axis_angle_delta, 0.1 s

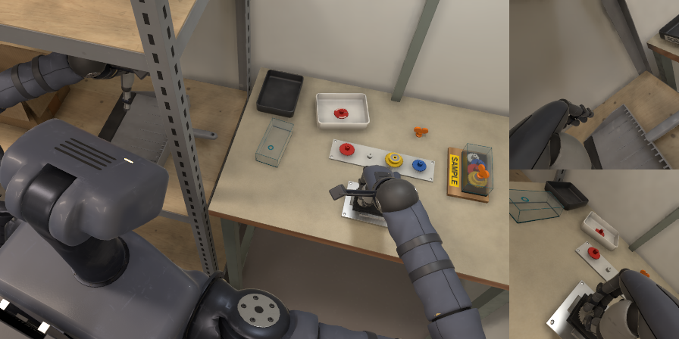R 491 -299 37, 0 0 -100, 93 36 0, 1, tips 15 39 124, 24 55 125, 6 54 125, -10 41 62, -21 40 56. L 498 300 100, 0 0 -100, -98 -18 0, 96, tips 15 12 123, 21 -106 124, 4 -106 125, -13 -107 122, -28 -104 102. Camera -77 -306 982, 47 24 -85, 44 -90 0

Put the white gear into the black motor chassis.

right position: 0.0 0.0 0.0; gripper: 0.1; thumb: 0.0 0.1 0.0; index: 0.0 -0.1 0.0; middle: 0.0 -0.1 0.0; ring: 0.0 0.0 0.0; little: 0.0 0.0 0.0
left rotation: -0.03 0.00 1.00 0.2
